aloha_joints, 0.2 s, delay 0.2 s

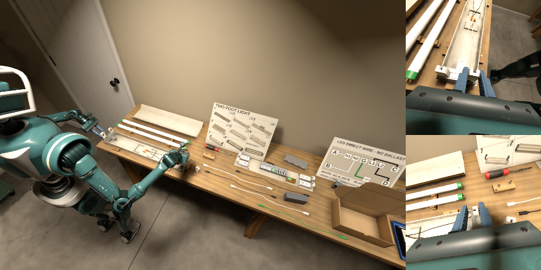R joints -10 32 44 103 -124 71 -29, 412 -556 119, 75 -1 -66, 0 -100 1, 25. L joints 29 46 -51 115 -96 58 -46, 360 52 86, -1 -75 -66, -100 1 1, 25. Torso joints 488. Base. Camera -159 -888 1050, 61 23 -76, 37 -93 1
[0.504, 0.798, -0.898, 2.007, -1.681, 1.004, -0.796, 0.22, -0.183, 0.562, 0.762, 1.796, -2.165, 1.237, -0.500, 0.23, 0.488, 0.000, 0.000, 0.000]

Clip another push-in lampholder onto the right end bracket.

[0.495, 0.799, -0.902, 1.999, -1.684, 0.997, -0.809, 0.00, -0.183, 0.562, 0.762, 1.796, -2.165, 1.237, -0.499, 0.23, 0.488, 0.000, 0.000, 0.000]
